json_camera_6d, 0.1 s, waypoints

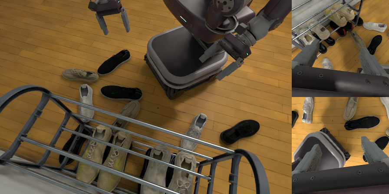R -129 -295 740, 21 67 71, -96 2 28, 94. L 239 -109 617, -69 63 36, -38 -73 57, 94. Camera 1063, 0 -44 -90
{"right": {"position": [-0.129, -0.295, 0.740], "rotation": [-0.175, 0.738, -0.652, -0.961, 0.016, 0.276], "gripper": 0.094}, "left": {"position": [0.239, -0.109, 0.617], "rotation": [-0.622, -0.254, -0.740, -0.376, -0.732, 0.568], "gripper": 0.094}}

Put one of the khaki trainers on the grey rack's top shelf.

{"right": {"position": [-0.128, -0.276, 0.776], "rotation": [-0.174, 0.738, -0.652, -0.961, 0.016, 0.275], "gripper": 0.094}, "left": {"position": [0.239, -0.092, 0.654], "rotation": [-0.623, -0.254, -0.740, -0.376, -0.732, 0.568], "gripper": 0.094}}
